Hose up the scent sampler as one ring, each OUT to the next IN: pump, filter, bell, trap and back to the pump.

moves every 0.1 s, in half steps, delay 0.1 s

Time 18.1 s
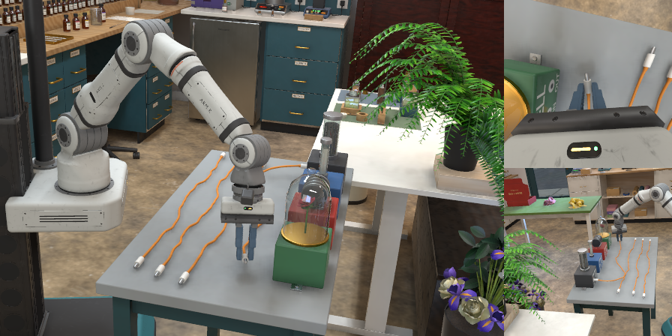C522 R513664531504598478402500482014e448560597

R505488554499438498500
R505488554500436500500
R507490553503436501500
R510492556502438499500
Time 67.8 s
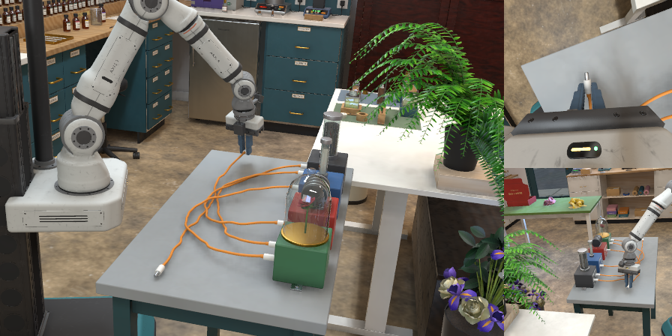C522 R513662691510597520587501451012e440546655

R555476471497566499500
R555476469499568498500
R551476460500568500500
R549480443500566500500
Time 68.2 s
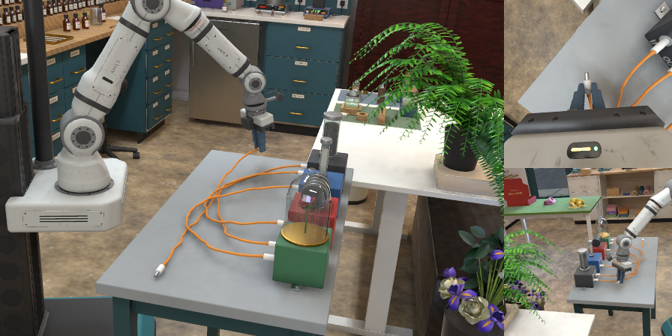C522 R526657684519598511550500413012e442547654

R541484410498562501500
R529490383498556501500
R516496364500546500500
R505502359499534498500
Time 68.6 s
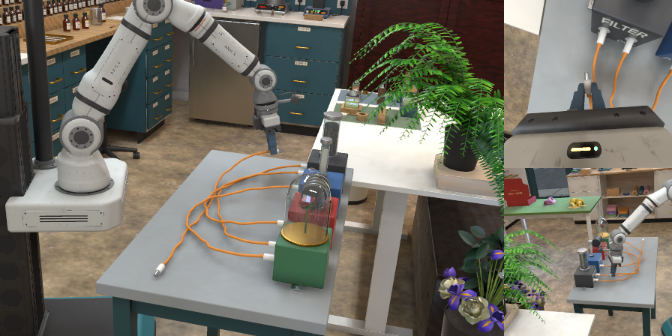C522 R533654668521598504515500401012e444547650

R501506359497528499500
R498508358498526501500
R499508360498526501500
R500510363498524501500
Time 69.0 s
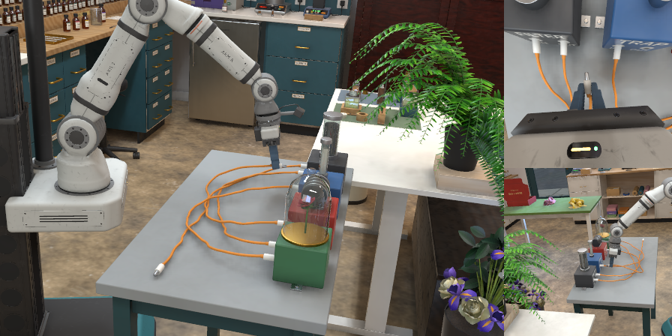C522 R534655639522598499492500400012e444546640

R512524389498518501500
R521538418500510500500
R521540452500504500500
R514528475
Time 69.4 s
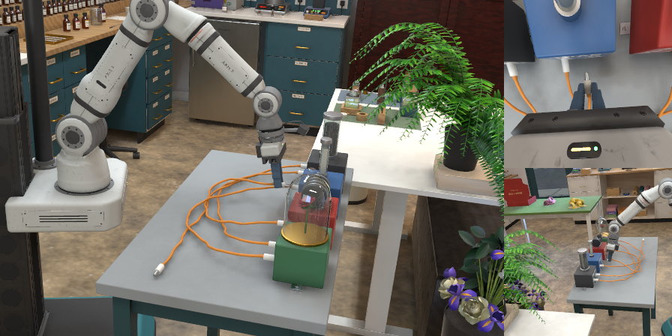C522 R535660616521598496479500402012e448549631

R508514493
hold
hold
hold
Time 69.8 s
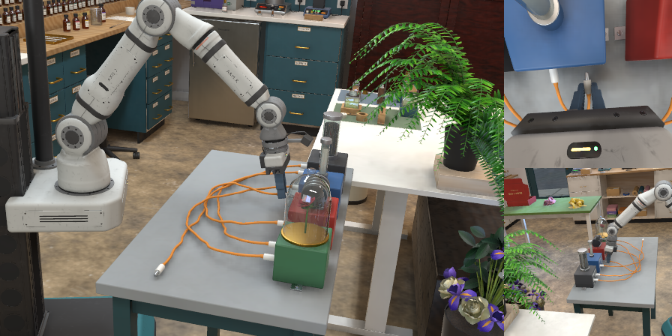C522 R538664613521598496479500402012e452552629

hold
R504498500
R511498500
R516498498
R520498497
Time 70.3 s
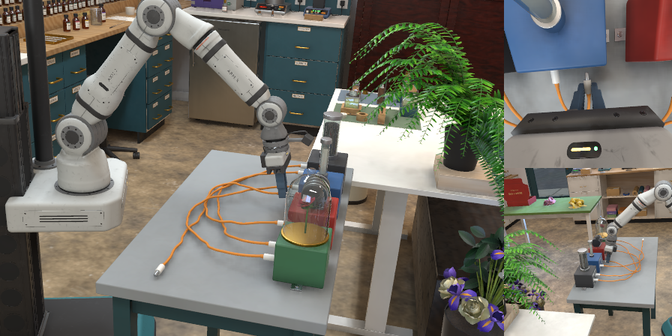C522 R538663613521598496479500402012e452552629

R522498496
R520500497
R520500497499500498500
R524500495
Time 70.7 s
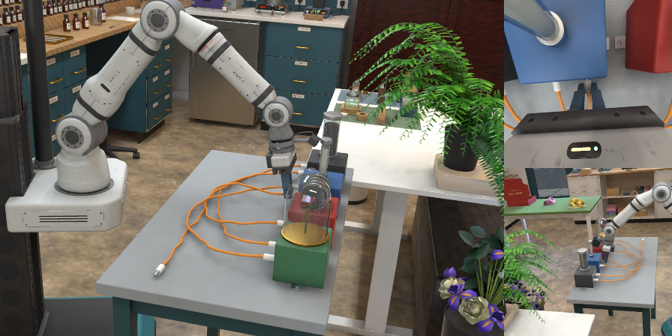C522 R542663612520598496478500402012e455554629

R522500496499496498500
R526500495499494496500
R528500496498502494500
R531500497500510494500
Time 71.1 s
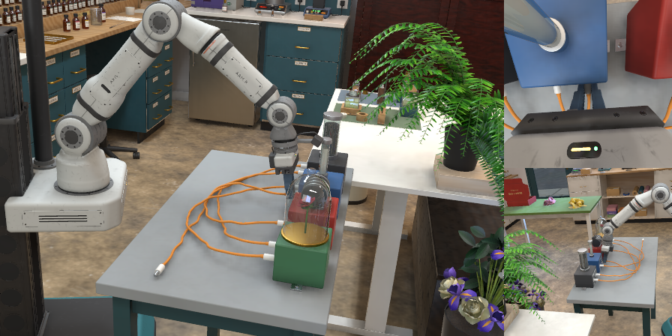C522 R543663612518598496480500402012e456555628

R532500494500504494500
R531500493500492494500
hold
R528500496499500492500
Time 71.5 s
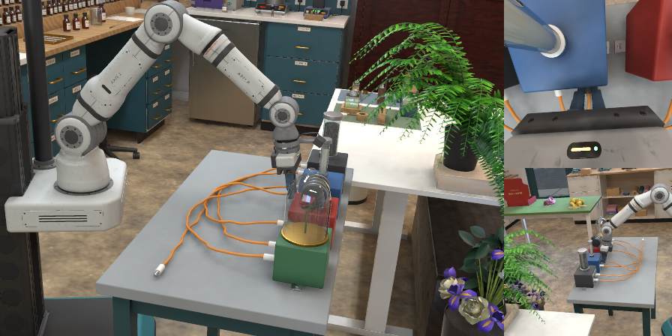C522 R544663611517598496480500402012e458556628

R520500497
R510500498
R503500501
R496500501
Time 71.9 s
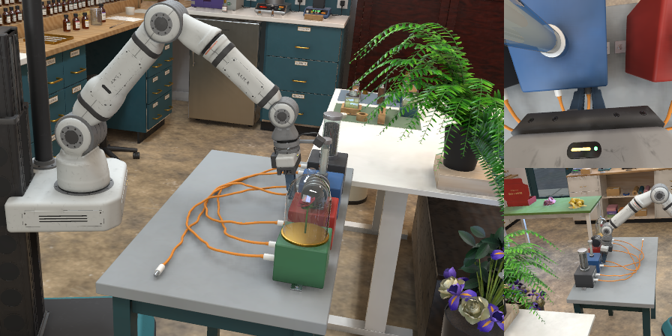C522 R544663611519598496478500402012e457555628

R494498502
hold
hold
R494498502500500500514
hold
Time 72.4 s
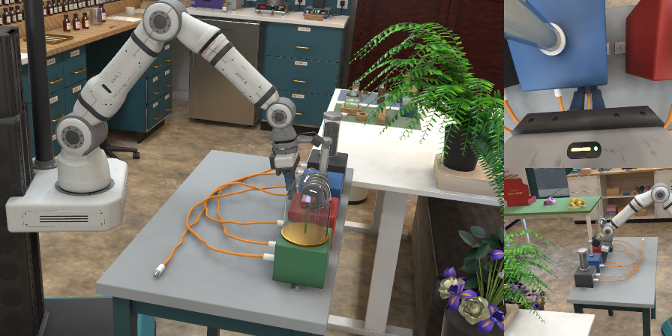C522 R544663611521598495478500402012e456554629

hold
hold
hold
hold
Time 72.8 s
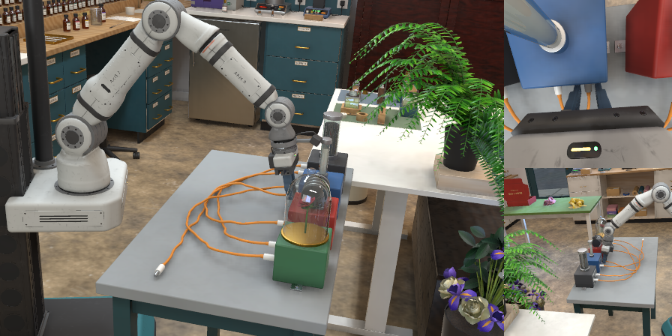C522 R543663612521598495478500402026e455554629

R496494501
R492484501
R482468496500502500500
R470454488500508500500
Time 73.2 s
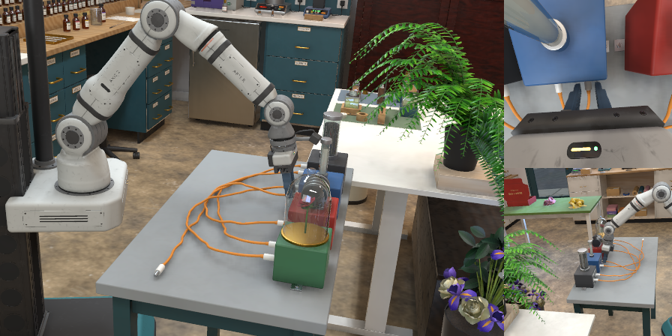C522 R542661612521598495478500402026e454553629

R450458463500522500500
R430476428500538500500
R416494401498550501500
R413500392498556501500
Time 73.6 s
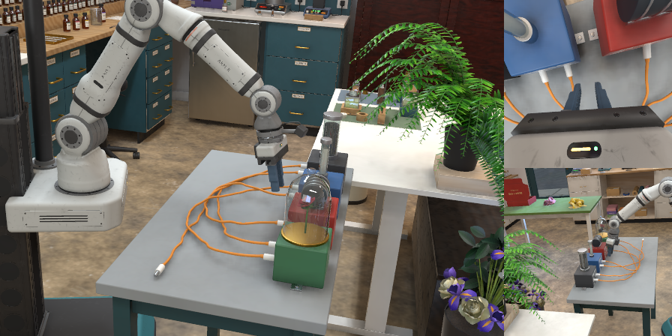C522 R531655602520598492460500408026e445548628

R413498392498558501500
R411500392500558500500
R411500392500556500500
R411500392498556501500
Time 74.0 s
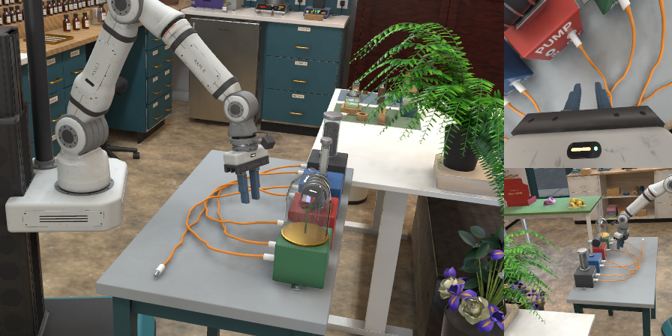C522 R513655580516598484428501431026e436544622

R412500390498556501500
R412500390498556501500
R412500390498556501500
R411500392499556503500
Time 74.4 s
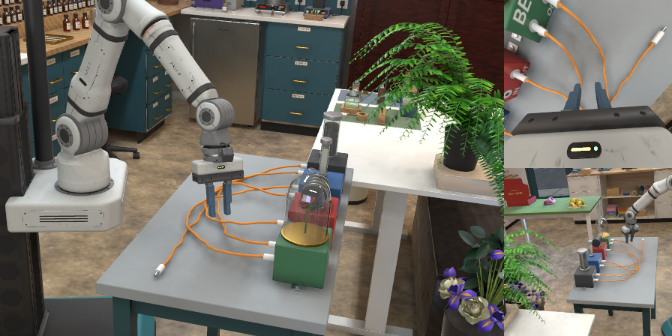C522 R495655558509597479407501464026e430543616

R413504393499556503500
R416510395498556501500
R425518406498550501500
R437530421498540501500
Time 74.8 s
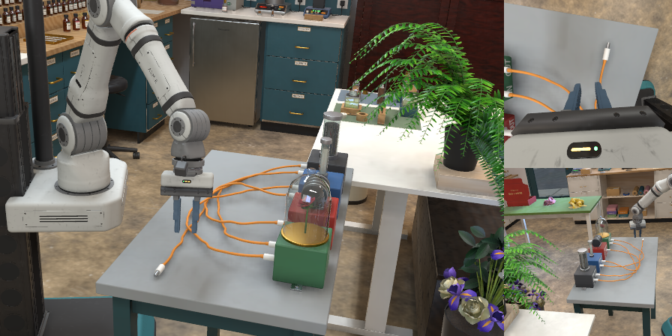C522 R477656537500597478400500502026e427545607

R455532442498528501500
R471526462500518500500
R484514480500510500500
hold
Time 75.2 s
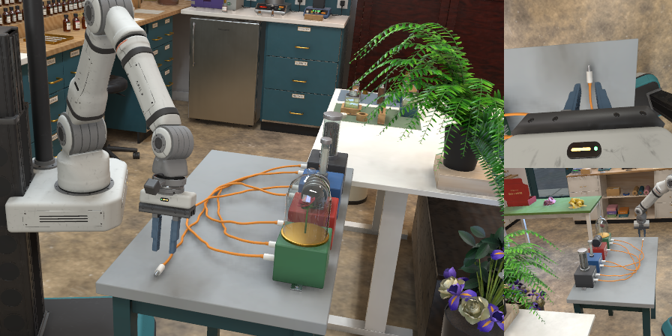C522 R468662526496597478402500521026e427549598

hold
hold
hold
R499510498500502500500
R499520496
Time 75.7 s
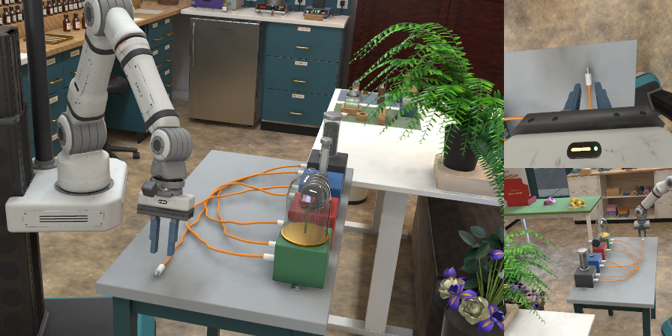C522 R468662526496597478402500521026e427549598

R497536491501502502500
R496546489
R497542493
R499528496
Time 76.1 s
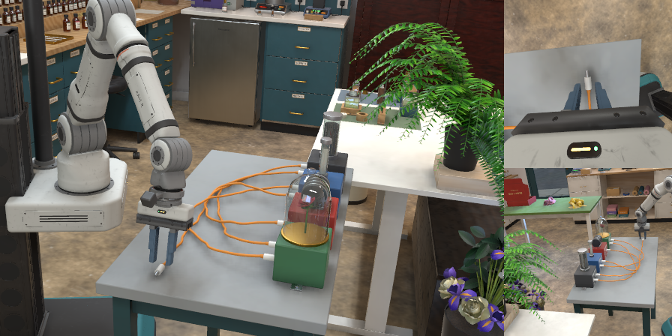C522 R468668524494597478403500523026e429551594

R499512498
hold
R500504500500502500474
hold
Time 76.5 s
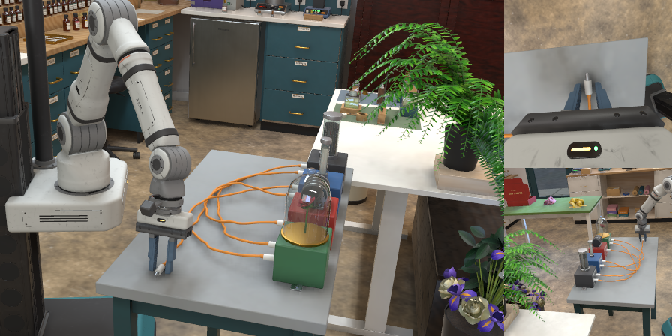C522 R468672524495597478403500523026e430553593

hold
hold
hold
hold
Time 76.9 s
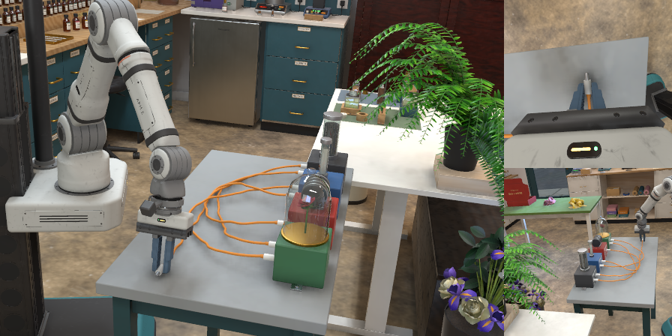C522 R468672524495597478403500523013e430553593

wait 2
R497492499
R499478503501496502500
R514464516498484501500
R533458532500468500500
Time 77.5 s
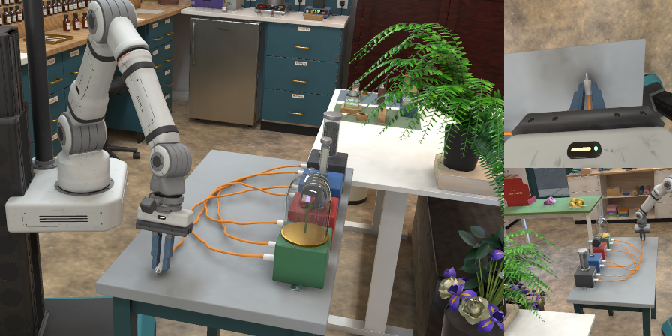C522 R468669524495597478402500522012e430552594

R553462551500452500500
R563470562502440499500
R570476568500432500500
R573476569502432499500
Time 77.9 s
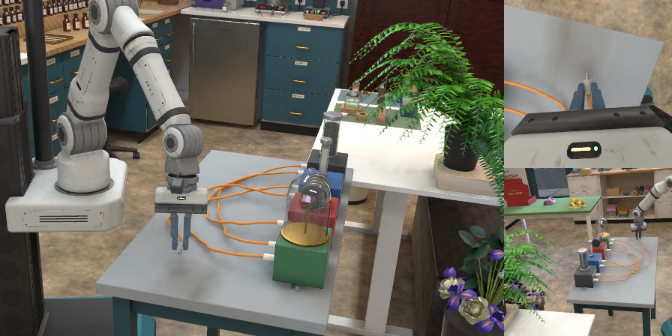C522 R479662535503597477401499486012e429548602

R573478571502432499500
R574478573502432499500
R579482580502432499500
R586484588502432499500
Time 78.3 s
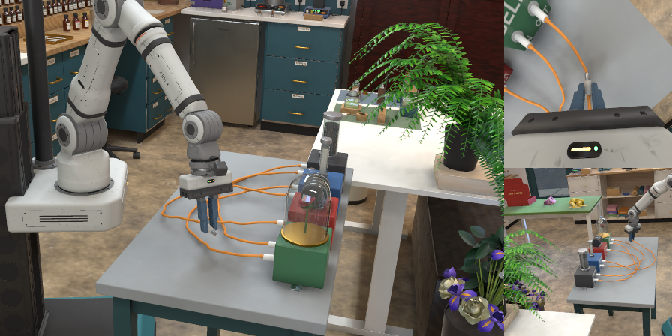C522 R494658549512597481419499442012e430546609

R594490597502434499500
R598496602502436499500
R599502606502440499500
R596506603501446497500
